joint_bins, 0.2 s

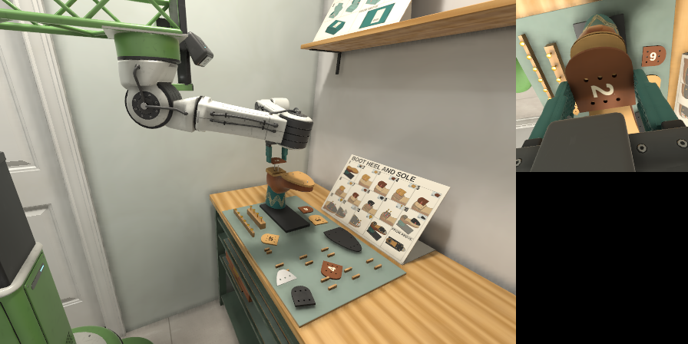R joints 26 79 -86 110 81 -97 -7, 814 185 1058, 0 0 -100, 100 0 0, 68. Torso joints 516. Base. Camera 286 -680 1365, 42 84 -35, 90 -44 2

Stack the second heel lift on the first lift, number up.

128 127 127 129 127 128 128 159 128 128 128 128
